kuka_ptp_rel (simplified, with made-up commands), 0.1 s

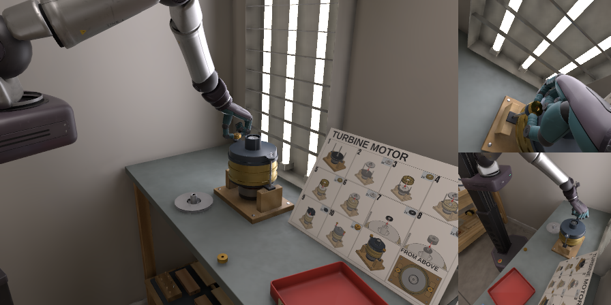R joints 31 70 39 84 69 -37 -82, 676 -83 188, 0 0 -100, 90 -43 0, 11, tips 17 27 106, 18 62 108, 6 44 69, -10 40 61, -21 39 56. Torso joints 903. Base. Camera -192 -754 572, 72 59 -37, 63 -78 -1

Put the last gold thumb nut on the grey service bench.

PTP_REL {A1 0.52, A2 -0.36, A3 0.02, A4 0.23, A5 0.18, A6 1.47, A7 -2.01}
GRIP(0.0)
SET_middle({middle_x 0.0, middle_y 0.0, middle_z -1.2})
SET_ring({ring_x 0.1, ring_y -0.1, ring_z -1.0})
SET_little({little_x -0.6, little_y 0.1, little_z -1.4})
